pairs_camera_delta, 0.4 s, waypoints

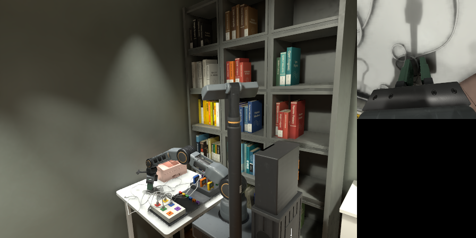R -207 493 1474, -11 98 18, 2 -18 98, 18. Base. Camera 762, -6 -98 -18

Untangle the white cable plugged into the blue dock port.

position x=+0 y=+0 z=+0 rotation rx=+0.0 ry=+0.0 rz=-0.1 grip=-12 | base forward=+0 left=+0 turn_left=+0.0
